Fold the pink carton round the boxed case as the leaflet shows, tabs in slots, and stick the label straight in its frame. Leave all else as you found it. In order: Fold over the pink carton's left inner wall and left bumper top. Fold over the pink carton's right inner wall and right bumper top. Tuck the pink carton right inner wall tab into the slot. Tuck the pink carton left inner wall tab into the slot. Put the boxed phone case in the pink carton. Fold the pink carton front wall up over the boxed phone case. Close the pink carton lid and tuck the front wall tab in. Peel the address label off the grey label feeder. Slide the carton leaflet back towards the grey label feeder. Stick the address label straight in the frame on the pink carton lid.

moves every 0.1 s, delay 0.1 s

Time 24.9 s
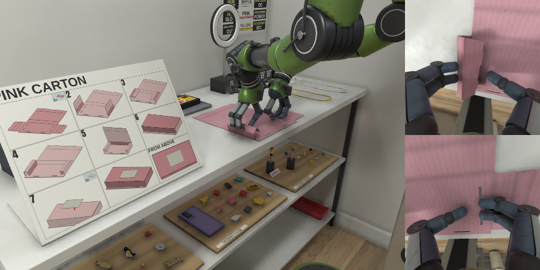C524 R565608529497600498569504572017t500483626i512518627m488518627e633520485 L534602495489599489568515572046t500531629i512469630m488469630e558519412

L513498512507500493500
L513500512507500493500i500502500
L504499505506500493500
L492497497505500495500m500502500
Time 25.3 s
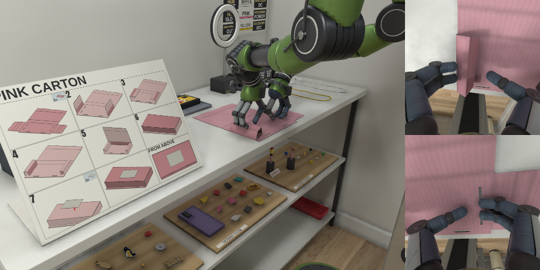C524 R565608529497600498569504572017t500483626i512517627m488517627e633520485 L537601498496600497569505573046t500531629i512469630m488468630e558519411

L479499489504499496500i500502500m500503500
L472504487
L478513491
L491520498501500499500
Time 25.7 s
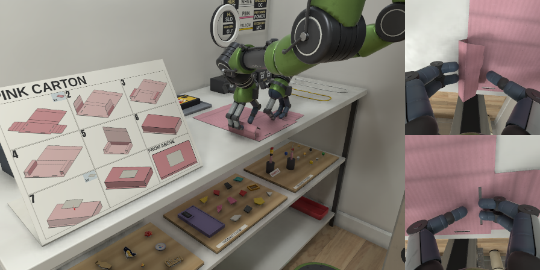C524 R565608529497600498569504572017t500483626i512517627m488517627e633520485 L530602494500600500568500573044t500531629i512470630m488471630e557520410

L500520504m500499500
L504516506
L504514504
L502515502499500501500
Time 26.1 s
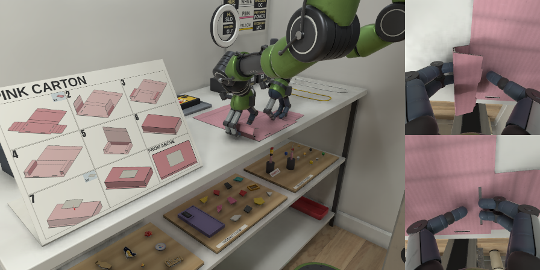C524 R565608529497600498569504572017t500483626i512517627m488517627e633520485 L531607496501600501568499573043t500530628i512470630m488470630e556519412

L501514500
Lt500502503
Lt500503505i500500501m500500501
Lt500504505
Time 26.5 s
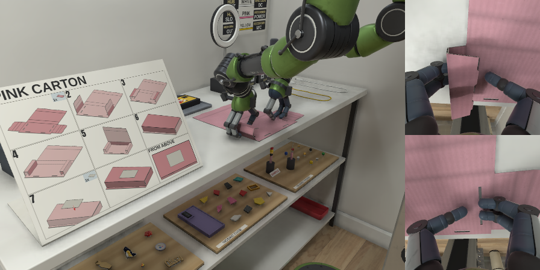C524 R565608529497600498569504572017t500483626i512517627m488517627e633520486 L531608496501600502568498573041t500528627i512470630m488469630e556519413

Rt500498503m500501503 Lt500505506i500500501
Lt500506506i500500501m500501501
R503513496i500501503
R503508496t500496503i500502503m500502503 Lt500507507m500501501
R503501496t500495503i500504503m500504503 Lt500508507
R503493497t500494503i500505503 Lt500509507
R506487501t500493504m500505504
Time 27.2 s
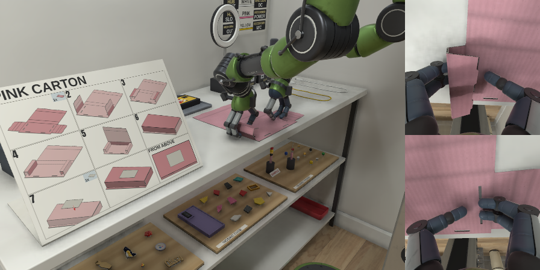C524 R565608528498600497569504572022t500480627i512519629m488519629e634520485 L531608496501600502568497573041t500528628i512470631m488470631e556519413

R513483512i500504503m500504503 Lt500510507
R523483525499500501500t500499501i500501501m500502501 Lt500511507
R533487537498499501500 Lt500512507
R538491542498499501500 Lt500512507
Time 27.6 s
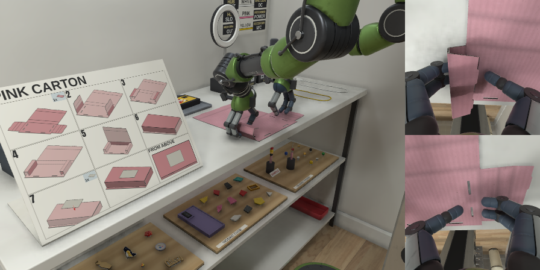C524 R572602534496600496569505572029t500476630i512522631m488523631e634520484 L531608496502600503568497573041t500528628i512470631m488470631e556519413

R536494541498499501500m500499500 Lt500513507
R530496533
R519497521 Lt500514507
R509499512 Lt500515508
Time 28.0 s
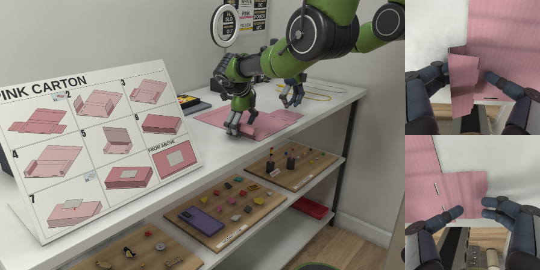C524 R582600545495600494568508573028t500477630i512522631m488522631e632520488 L531608496502600503568497573041t500528628i512470631m488470631e556519413

R503500505
hold
Lt500516507
R500501501500500500500
hold
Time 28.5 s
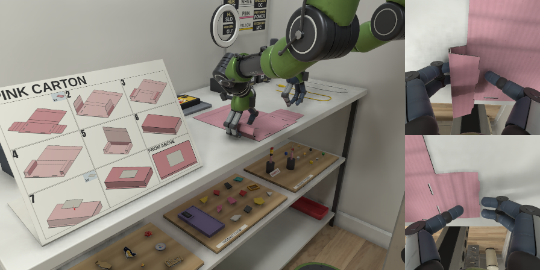C524 R583600546495600495568507573028t500477630i512522631m488522631e632520488 L531607496502600503569496573042t500529629i512470631m488470631e556519412

R499502501 Lt500516507
R499508501 Lt500517507
R499517501500501500500
R499521501 Lm500500499
R499520502 L500514499t500518506
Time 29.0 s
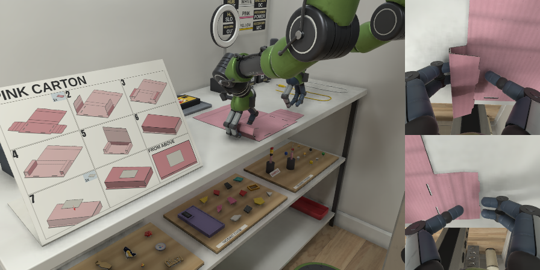C524 R583603546495600495568507573028t500477630i512522631m488522631e632520489 L531607496502600503569496573042t500529629i512470631m488470631e556519412

R499515502
R499512502
R500508501
Lt500518506
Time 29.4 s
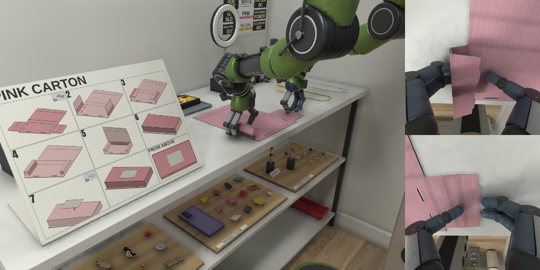C524 R582608546495600495569507572028t500477629i512522631m488522631e631520491 L531608496502600503569496573043t500530629i512470631m488470630e556519412

R500505501
Rm500501500
hold
Rm500501500
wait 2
R498505500499500500500
R497505498499500501500t500500502
R495505496
